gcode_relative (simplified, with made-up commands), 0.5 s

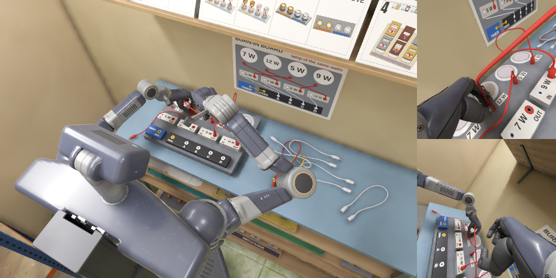R 460 15 309, 15 22 -96, 55 79 26, 13, tips 18 27 106, 18 66 107, 6 44 74, -10 40 67, -21 39 60. L 595 177 69, -1 -26 -96, -92 39 -10, 2, tips 15 -38 124, 24 -58 126, 6 -53 125, -10 -43 56, -22 -42 51. Base. Camera -112 -419 1202, 44 33 -83, 47 -88 -9

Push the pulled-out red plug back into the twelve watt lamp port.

T1 G91 G1 X0.0 Y0.0 Z0.0 A0.0 B0.0 C0.0 S13.1
T2 G91 G1 X-0.1 Y0.5 Z-7.5 A0.6 B0.0 C0.1 S0.0
T2 M100 (middle) -0.1 -1.8 0.2
